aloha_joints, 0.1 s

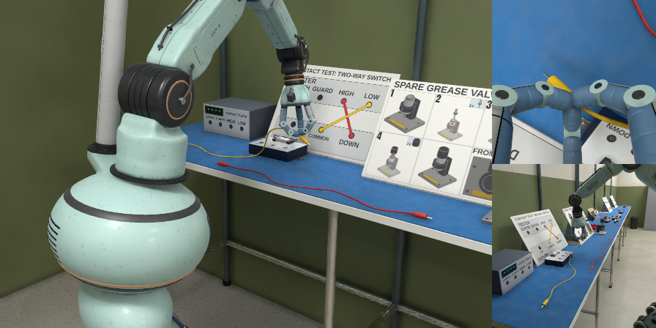R joints -33 39 84 -18 59 -69, 465 257 104, -1 -23 -97, -38 90 -21, 2, tips 0 -10 131, 7 1 133, -9 3 132. Torso joints 265. Base. Camera -330 -1082 513, 40 86 -30, 91 -42 0
[-0.578, 0.684, 1.458, -0.317, 1.035, -1.197, 0.01, 0.000, -0.010, 0.131, 0.007, 0.001, 0.133, -0.009, 0.003, 0.132, 0.265, 0.000, 0.000, 0.000]

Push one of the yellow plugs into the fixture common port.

[-0.545, 0.704, 1.347, -0.039, 1.092, -1.428, 0.00, 0.000, -0.007, 0.129, -0.004, -0.002, 0.126, 0.001, 0.000, 0.126, 0.265, 0.000, 0.000, 0.000]
